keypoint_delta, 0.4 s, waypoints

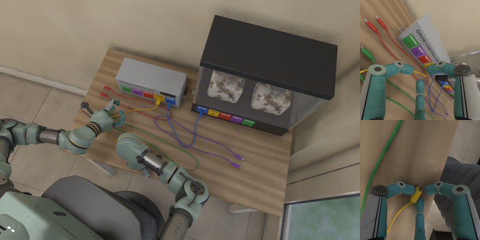R -118 1095 218, 15 98 -9, -54 0 -84, 24, tips 0 -20 133, 17 10 133, -17 10 133. L -226 971 440, 42 47 78, 22 -88 41, 30, tips 0 23 132, 20 -12 133, -20 -12 133. Base. Camera 1101, 3 93 37, 100 -4 0

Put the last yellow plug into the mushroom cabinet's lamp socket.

R501504500496500495503500505t500505500i496498500m503498501 L500500500499506498501495503t500495500i496502500m504502500
